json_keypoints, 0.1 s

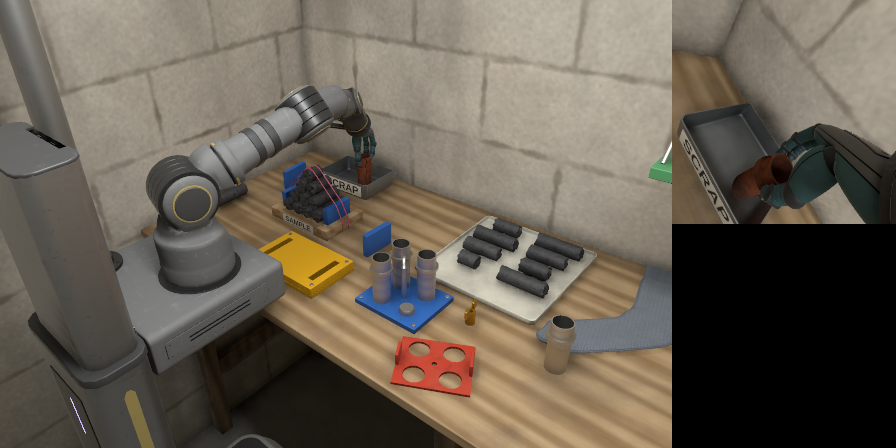R 671 144 96, -1 0 -100, 97 26 0, 36, tips 13 14 105, 20 62 106, 5 62 105. Base. Camera -355 -794 734, 60 62 -51, 69 -72 -6
{"arm": {"points": [672.0, 144.0, 215.9, 644.3, 137.1, 96.1, 698.4, 151.7, 95.8], "thumb": [12.8, 13.5, 104.6], "index": [19.8, 62.4, 105.6], "middle": [5.1, 61.9, 105.3]}, "base": [0.0, 0.0, 0.000]}

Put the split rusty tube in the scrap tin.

{"arm": {"points": [672.2, 143.5, 219.4, 634.5, 134.0, 99.5, 708.7, 154.0, 99.2], "thumb": [12.7, 1.5, 104.6], "index": [19.8, 75.4, 105.5], "middle": [5.1, 75.9, 105.3]}, "base": [0.1, 0.0, 0.000]}
